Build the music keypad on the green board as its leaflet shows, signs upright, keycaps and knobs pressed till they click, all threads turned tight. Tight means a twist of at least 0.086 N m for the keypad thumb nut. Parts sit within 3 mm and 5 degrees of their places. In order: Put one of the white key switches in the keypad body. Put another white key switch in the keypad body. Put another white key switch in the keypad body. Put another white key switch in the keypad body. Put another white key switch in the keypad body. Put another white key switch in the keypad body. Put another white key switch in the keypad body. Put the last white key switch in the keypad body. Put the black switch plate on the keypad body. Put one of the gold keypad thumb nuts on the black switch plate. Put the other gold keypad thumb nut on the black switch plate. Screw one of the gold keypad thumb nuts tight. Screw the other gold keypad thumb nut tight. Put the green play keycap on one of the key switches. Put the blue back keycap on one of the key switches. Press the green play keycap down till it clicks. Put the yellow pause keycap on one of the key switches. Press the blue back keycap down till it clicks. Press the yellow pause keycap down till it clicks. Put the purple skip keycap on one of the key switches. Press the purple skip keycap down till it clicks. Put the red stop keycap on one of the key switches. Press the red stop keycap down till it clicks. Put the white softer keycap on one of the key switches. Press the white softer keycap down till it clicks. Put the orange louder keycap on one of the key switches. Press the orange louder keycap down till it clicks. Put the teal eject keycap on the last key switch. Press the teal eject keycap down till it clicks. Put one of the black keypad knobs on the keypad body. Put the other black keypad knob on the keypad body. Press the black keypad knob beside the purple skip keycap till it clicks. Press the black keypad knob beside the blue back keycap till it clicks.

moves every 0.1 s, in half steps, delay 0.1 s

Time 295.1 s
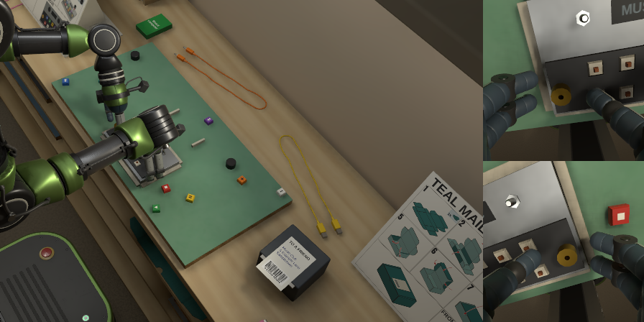C553 R472791456500600500537500407043t500471645i512532646m488531646e415718384 L450791485500600500537500407043t500529645i512469647m488469647e362718479

Lt500506501
R499500498t500492501 L500500500t500507501
R498500497500496500500 L500500503500496500500
R498500494500488500500t500492501 L499500506500488500500t500508501
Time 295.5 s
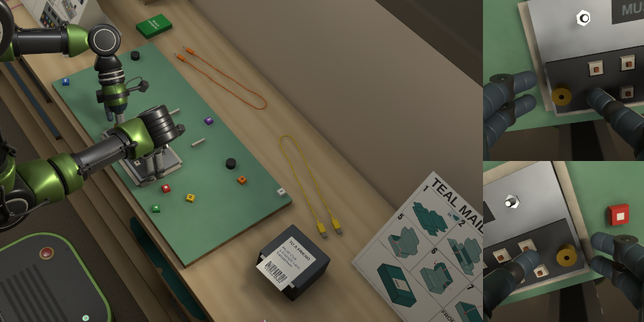C553 R472790456500600500537500407044t500470644i512532646m488532646e415718384 L450791485500600500537500407044t500530645i512469647m488468647e362718479

R497502490500482500500t500492501 L500502510500482500500
R496502485500478500500t500492501 L500502513500478500500t500501500
R496502481500478500500t500496501 L499500518500478500500t500497500
R497500480500478500500t500503500 L497500520502478499500
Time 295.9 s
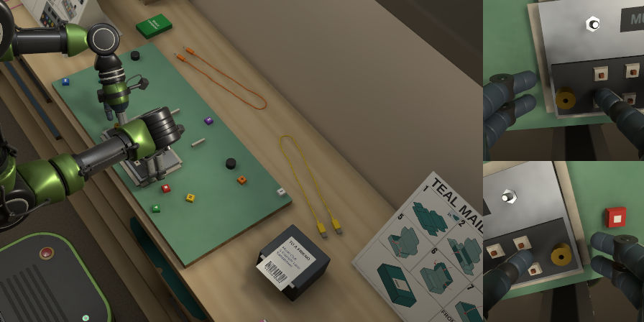C553 R472791454500600500545500410052t500463646i512532646m488532646e415718384 L450791487500600500545500411051t500537646i512469647m488468647e361718479

R496500478500478500500t500505500 L497500520502478499500
R496502478500478500500 L499502518502478499500
R498500484500482500500 L502502516502482499500t500497499
L506502515502488499500t500495499
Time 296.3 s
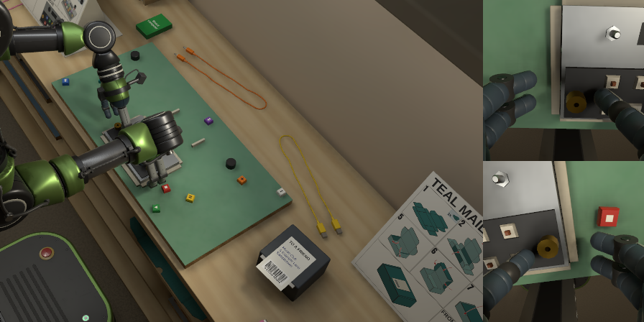C553 R472791450500600500557500418048t500466646i512532646m488532646e415718384 L449791489499600499556500417052t500538646i512469647m488468647e359718479

R502500499 Lt500493499
Lt500493499
Lt500499500
hold
